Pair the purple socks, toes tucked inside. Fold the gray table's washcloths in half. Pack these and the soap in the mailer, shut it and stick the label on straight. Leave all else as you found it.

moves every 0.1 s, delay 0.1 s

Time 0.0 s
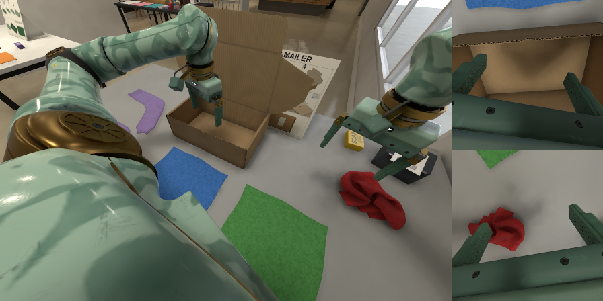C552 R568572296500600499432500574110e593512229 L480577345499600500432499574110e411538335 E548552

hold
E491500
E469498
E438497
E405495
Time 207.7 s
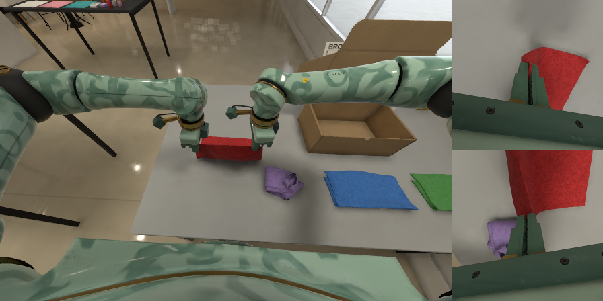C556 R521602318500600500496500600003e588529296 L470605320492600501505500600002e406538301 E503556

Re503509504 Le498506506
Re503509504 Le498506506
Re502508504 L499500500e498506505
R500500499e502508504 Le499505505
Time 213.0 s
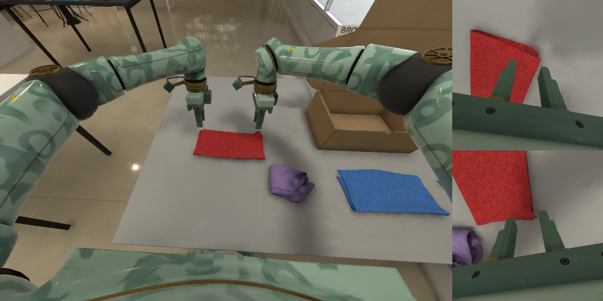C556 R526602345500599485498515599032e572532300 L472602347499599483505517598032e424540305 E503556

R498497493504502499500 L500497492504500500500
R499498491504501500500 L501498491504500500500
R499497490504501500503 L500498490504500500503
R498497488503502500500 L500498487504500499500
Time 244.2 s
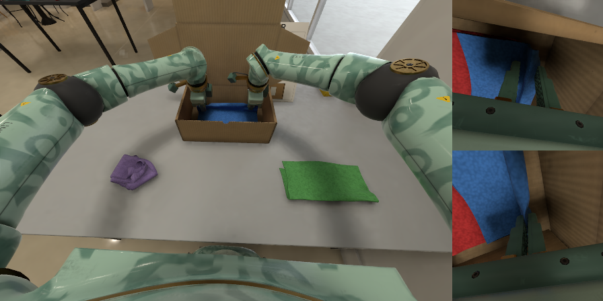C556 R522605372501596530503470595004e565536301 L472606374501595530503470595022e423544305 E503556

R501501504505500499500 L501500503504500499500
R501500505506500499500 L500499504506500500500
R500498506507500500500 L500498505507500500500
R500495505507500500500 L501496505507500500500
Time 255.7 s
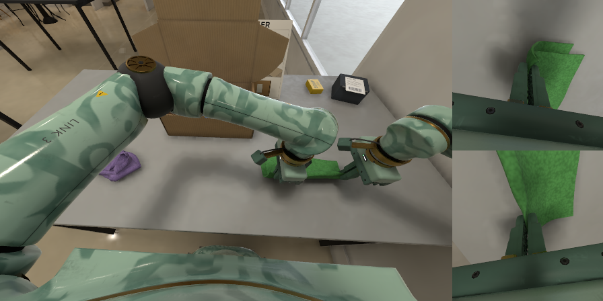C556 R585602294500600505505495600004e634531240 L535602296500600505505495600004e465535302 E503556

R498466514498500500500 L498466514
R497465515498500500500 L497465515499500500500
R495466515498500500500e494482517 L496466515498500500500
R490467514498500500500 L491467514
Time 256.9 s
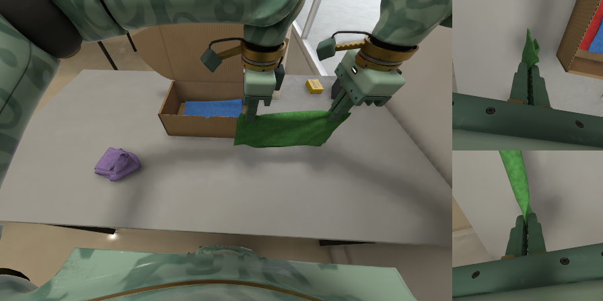C556 R558562313501600499505501600004e617510268 L508562315500600501505499600004e439511304 E503556

R459484515 L459483515
R459486515 L459485516
R460488516 L459488516
R461491516 L460491517
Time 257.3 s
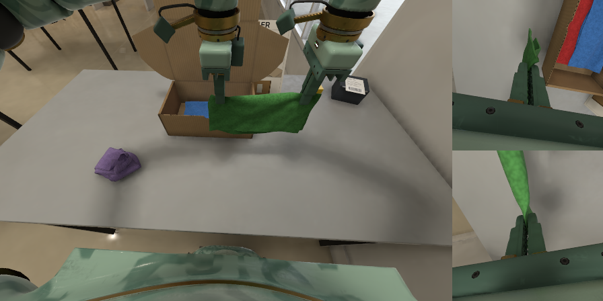C556 R540556321501600499505501600004e602504280 L491555322500600500505500600004e424508301 E503556

R462494517 L462494518
R462497519500500501500 L463496518
R463498520 L463497519e479507495
R467498520 L465498521e482509496
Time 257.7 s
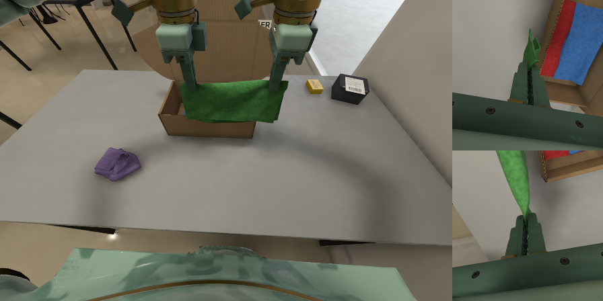C556 R523553329501600499505501600004e585502289 L473553330500600500505500600004e411509298 E503556

R471499521 L469498521
R476500522 L476498521
R481500523 L481498522
R486500524 L485499523
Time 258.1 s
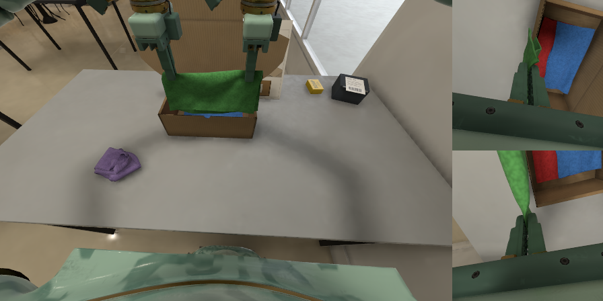C556 R510553338501600499505501600004e569502294 L461552340500600500505500600004e405512297 E503556

R489500524 L488500524
R492500524 L491500523
R495500522 L494500520
R499501513 L497499512
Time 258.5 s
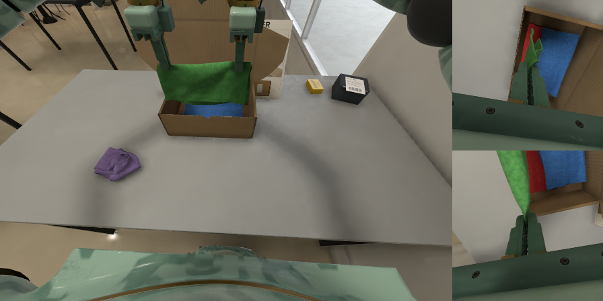C556 R505553348500600499505501600004e555504295 L455552350500600500505500600004e408514298 E503556

R501500504
hold
hold
hold
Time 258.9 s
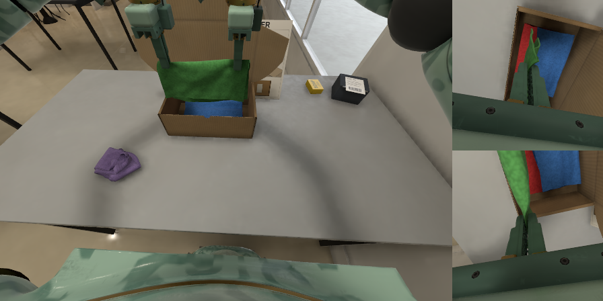C556 R504553351500600500505500600004e551505296 L455552352499600500505500600004e409514299 E503556

R501500500499500500500
hold
hold
R500506497 L501507498
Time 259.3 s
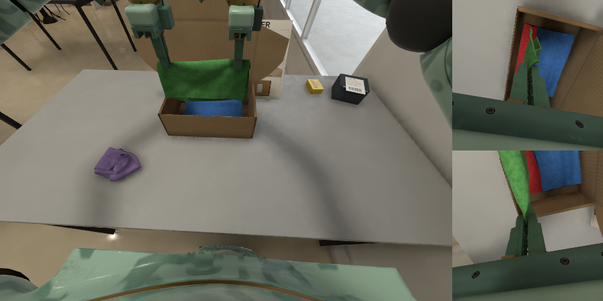C556 R505553351500600499505501600004e550506296 L455552352499600500504500600004e409514299 E503556

R500512495 L501514496
R501515494500499500500 L500517496
R501516494 L500518496499500499500
R500517494 L500519495
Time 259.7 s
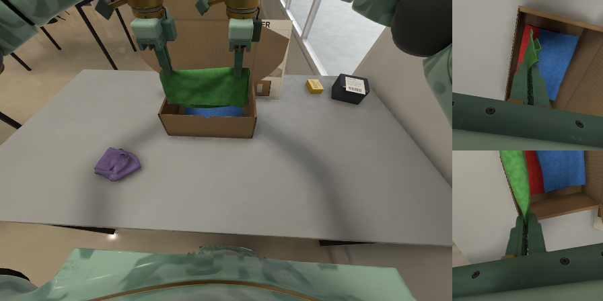C556 R505558349501600499504500600004e554507296 L455558351500600500504500600004e408517299 E503556

R500519495 L500520495
R500521495 L500521495
R500522495 L500522496
R500523496 L500523496
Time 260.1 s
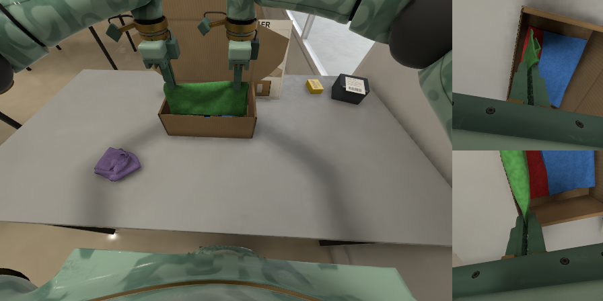C556 R505567347500600499504501600004e557511298 L455567349500600500504500600004e405523299 E503556

R500523497 L500523496
R500524499 L500524499
R501523503 L500523503
R501519510501500500500 L501519510502500500500
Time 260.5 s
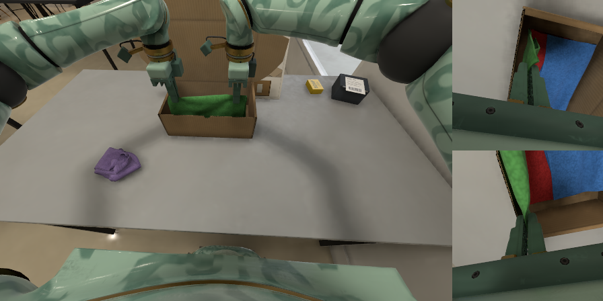C556 R505578346500600499504501600004e559517299 L455578349500600499504501600004e403529299 E503556

R501514517503500500500 L502514518503500499500
R501511522505500500500 L502511522505500499500
R501511523507500500500 L501511523507500500500
R501512523508500500500 L501511523508500500500
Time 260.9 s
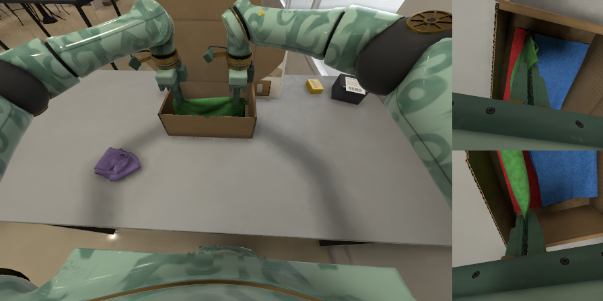C556 R505585355501600504504496600004e556522300 L456585357501600504505495600004e407535301 E503556

R502513521508500500500 L501512522508500500500
R501514520507500500500 L502514520508500499500
R501515518507500500500 L502515518508500499500
R501515517508500499500 L500516516508500500500
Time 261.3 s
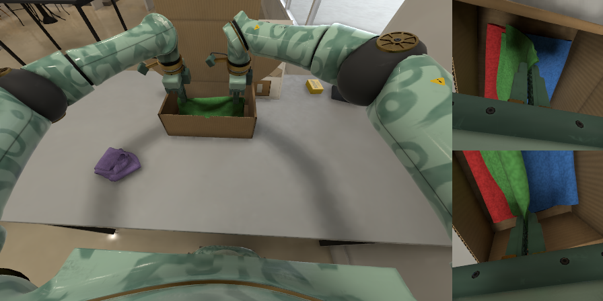C556 R506591364500599514504486599004e552527300 L456591366501599515504485599004e410540302 E503556

R501516515508500499500 L501515515507500500500
R501515513507500500500 L501515513506500499500
R500515511506500500500 L501515511506500499500
R500515509505500500500 L501515509506500500500
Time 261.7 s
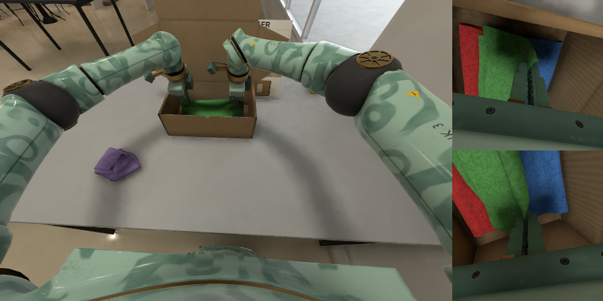C556 R506599370501597524504476597004e550533300 L456599373502597524505476597004e412545302 E503556

R500514507504500500500 L501514506505500500500
R501508504 L501508503
L500501501
hold
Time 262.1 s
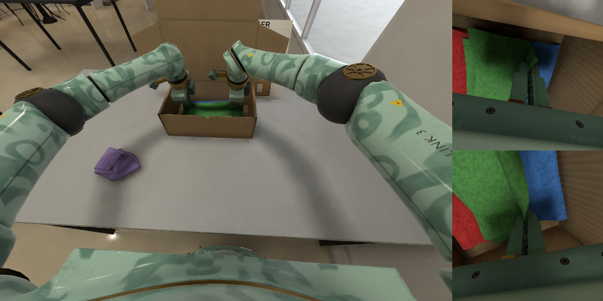C556 R506604373501596528504472596004e548537300 L457604375502596529505471596004e413548301 E503556

R500499499501500500500 L500499499
hold
R500499500
hold
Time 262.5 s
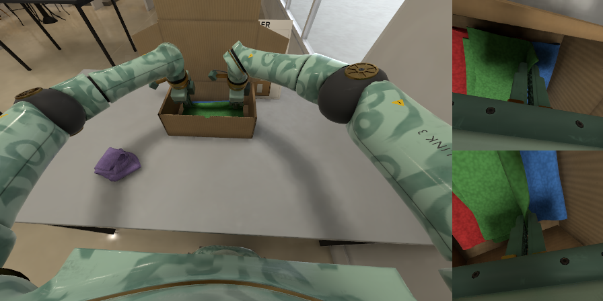C556 R506604373501596528504472596004e549537300 L456604375502596529505471596004e413548301 E503556

hold
R500499500502500499500 L500499500501500500500
R499499501503500499518 L500500501503500500518
R499500502503500500500 L499501501
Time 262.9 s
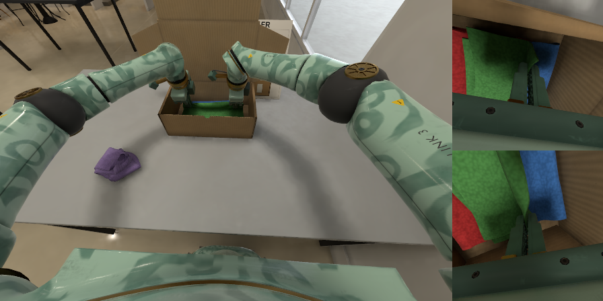C556 R506604373502595530504470595004e549537300 L456604375502596529505470595004e413548301 E503556

R499501502 L499501501503500500500
R500501503503500500500 L500501502503499500500
R500501503504500500500 L500501503504500500500
R501500504505500500500 L501499505505500499500
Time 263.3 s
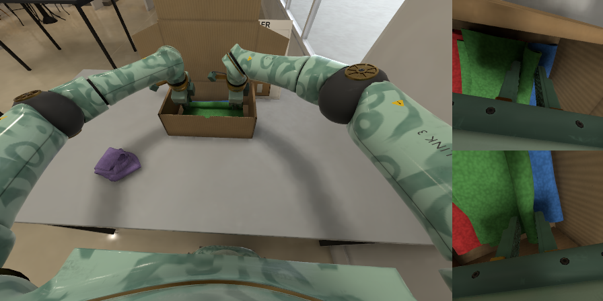C556 R506604374502594534504466594022e549537300 L456604376501594534504466594022e412549301 E503556

R501499505507500499500 L501498506506500499500
R501496506507500499500 L501497505506500500500
R500494505505500500500 L500495504506500500500
R500490503503500500500 L500490503504500500500
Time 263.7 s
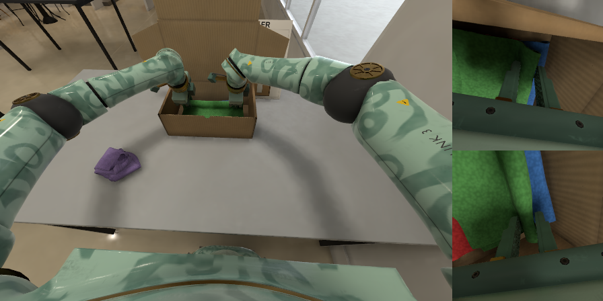C556 R506604377503591542504458591022e551537301 L457604379502591542504458591022e410550300 E503556

R500485501 L499485501
R500480499 L500480499
R500476498499500500503 L500476498499500500503
R499474493495500501500 L500474494495500500500
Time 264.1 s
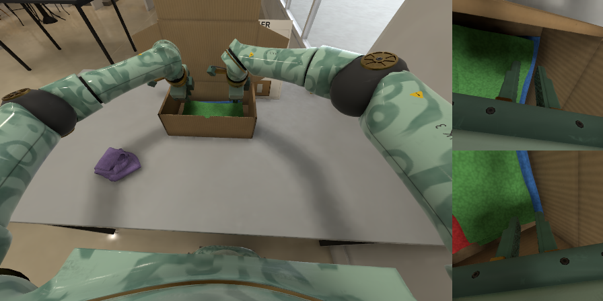C556 R506597377503590544504456590022e552533301 L456597379502590544504456590022e409548300 E503556

R499473486491500501503 L500473487491500500503
R499473479488500501500 L499472479488500501500
R499474472486500501504 L498473472486500501504
R499477468484500500500 L498478468484500501500
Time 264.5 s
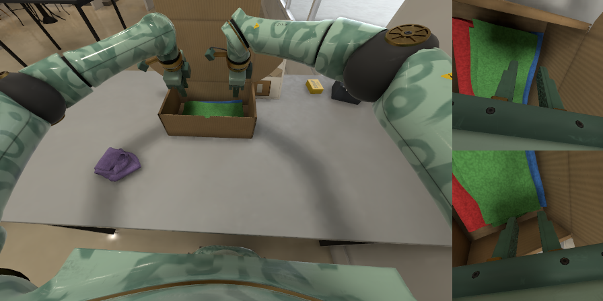C556 R506585370501595530504470595032e553525300 L456585373501595531504469595032e409541301 E503556

R498483466483500500500 L499483467483500501500
R497488467485500501500 L498488468485500501500
R498493469488500501500 L498492469488500501500
R499496477492500500500 L499496477492500501500
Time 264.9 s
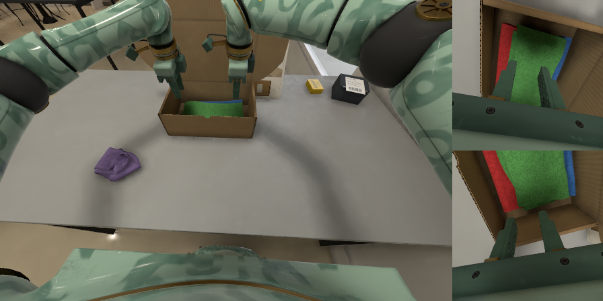C556 R505578357500600509505491600032e554519299 L455578359501600509504491599032e407534301 E503556

R500498490496500500503 L499498490496500501503
L500500497498500500500
hold
hold
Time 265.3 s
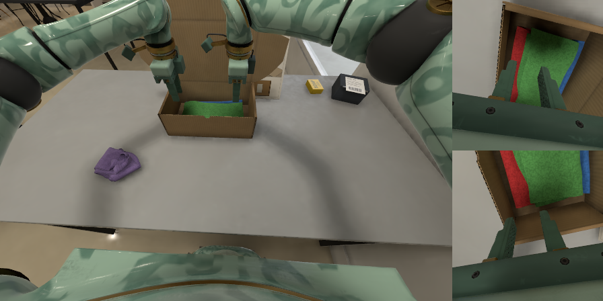C556 R505577353500600503505497600035e556518299 L455578355500600504504496600032e406532300 E503556

hold
L500499500
R500500499
hold
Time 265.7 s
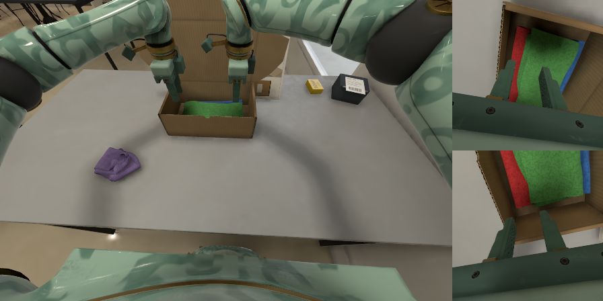C556 R505578353500600503505497600035e556518299 L455578355500600504504496600035e406532301 E503556

hold
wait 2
R505499497501496500500 L491500495500496500500
R510498494501492499504 L482500490499492500503
R512497493501490499500 L477499487499490500500
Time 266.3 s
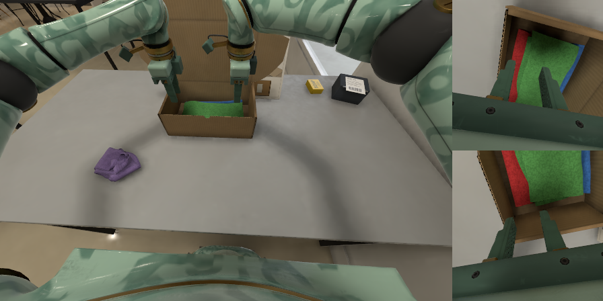C556 R506578352500600504500496600036e557517299 L453578353500600504500496600035e405532300 E503556

R513497493501489499503 L475499485499489500500
R516498492501488499500 L473500484499487500500
R518498491501487499504 L471500483499486500505
R519498491501486499500 L470500482499485500500
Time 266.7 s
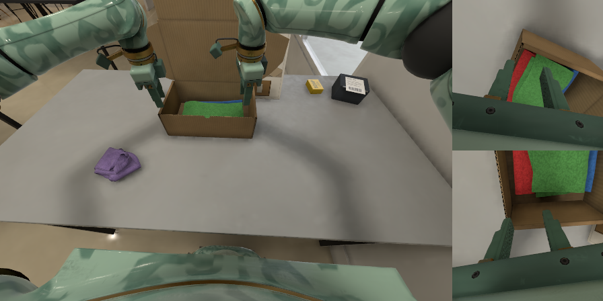C556 R513577349501600506483494598046e566515298 L441578347500600503482497598043e394531294 E503556

R520498491501485499504 L469501481498484499503
R522498491501484499500 L469501481498483499500
R523498492502484499504 L469501480498482500500
R524499492502484498500 L470502479498482500500
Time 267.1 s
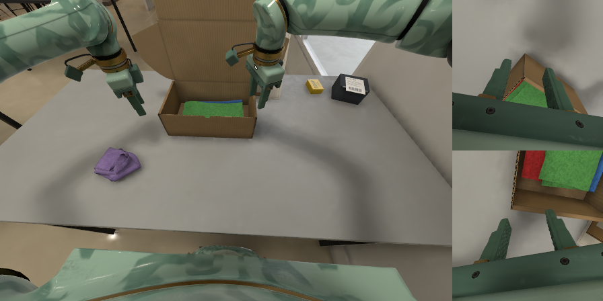C556 R522576345500600509460492591054e577513296 L428578339500600501457499590046e382530285 E503556

R526499491502484497505 L471503479499482498505
R527499491502484497500 L471504479499482497500
R527499491503484497504 L472505479498482498500
R528500492503484497500 L474506479498482498500
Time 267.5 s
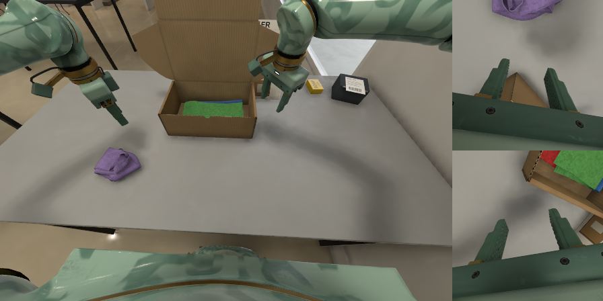C556 R534576341501599513438491578063e588511291 L415580329503600500434502575051e372530272 E503556

R528500493502485497505 L475507480499482498504
R527499494502485497500 L476508482499482498500
R527500494502485497503 L478509483498483497500
R527500496503485497500 L481510485498484498500
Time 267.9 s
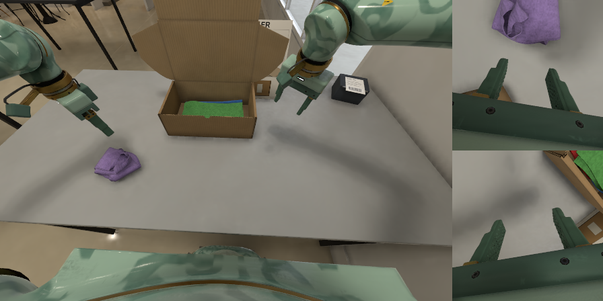C556 R546576339502598517421491560071e599510285 L404584321507600500416506554055e365532260 E503556

R526499497503485497500 L483511487498484498500
R525499497502486497500 L484514489498485498500
R523499498503487496504 L485516491498487498503
R522500499503488496500 L488517493498488498500
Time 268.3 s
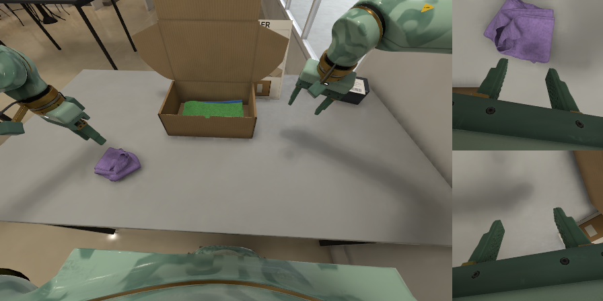C556 R557576338501598522409492540075e608510278 L396590315510599499406510532057e362533251 E503556

R520500499502489497500 L490518493498488498500
R518499499502490497500 L492517495499490499500
R515499499502492498500 L493514496499492499500
R509500499501495499500 L496508497499495499500
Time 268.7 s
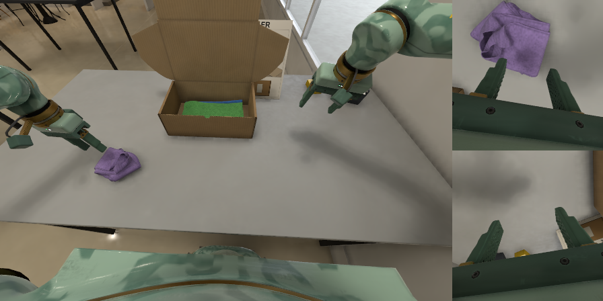C556 R566576337501597526403495524075e614511272 L392597313513599498402513516058e361534247 E503556

hold
hold
hold
L500507499
L501516499
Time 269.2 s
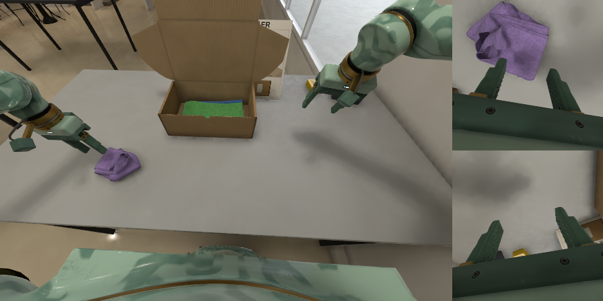C556 R567576337501596526402495521075e616512270 L391599312514599498402514513058e360535246 E503556

L501523499501500500500
L501525499
L501523499
L500518500
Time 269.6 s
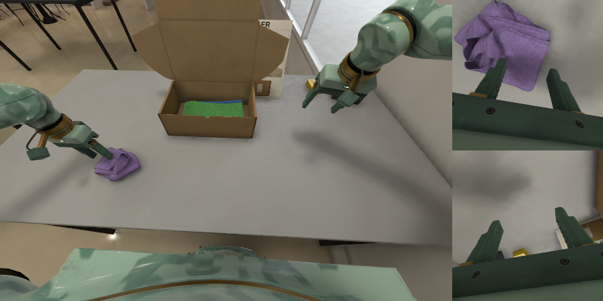C556 R567576337501596526402495521075e616512270 L392608312514599498402514513058e361536247 E503556

L500510500
hold
hold
hold
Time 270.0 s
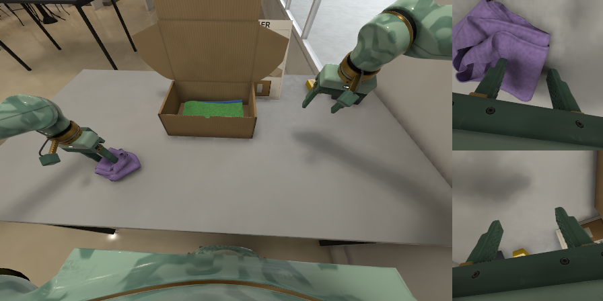C556 R567576337501596526402495521075e616512270 L392613312514599499402514513058e361537248 E503556

hold
L500503499
L500506499
hold
hold
